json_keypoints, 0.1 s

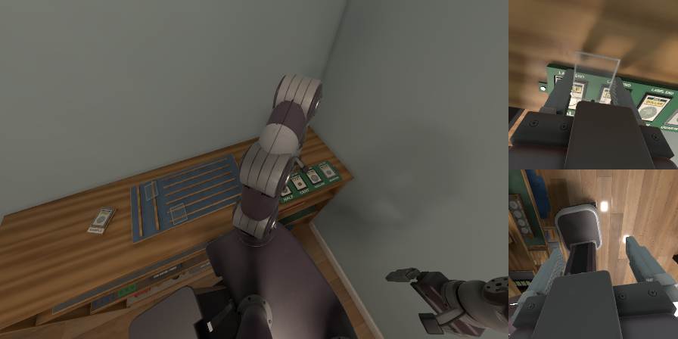R 304 -175 192, 0 0 -100, 0 -100 0, 94. L 331 360 51, -1 1 -100, 99 -13 -1, 57. Base. Head 59 56. Camera -22 61 735, 29 47 -83, 85 -52 0
{"right": {"points": [303.7, -174.3, 312.2, 303.6, -117.5, 192.1, 303.6, -231.5, 192.3]}, "left": {"points": [332.9, 358.8, 170.6, 369.6, 354.5, 50.1, 293.0, 364.8, 51.2]}, "base": [0.0, 0.0, 0.000], "head": [1.024, 0.983]}

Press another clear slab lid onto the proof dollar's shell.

{"right": {"points": [304.0, -174.5, 312.0, 303.9, -117.6, 192.0, 303.9, -231.6, 192.1]}, "left": {"points": [379.9, 330.4, 170.3, 412.9, 326.0, 50.2, 346.1, 334.9, 50.4]}, "head": [1.023, 0.983]}
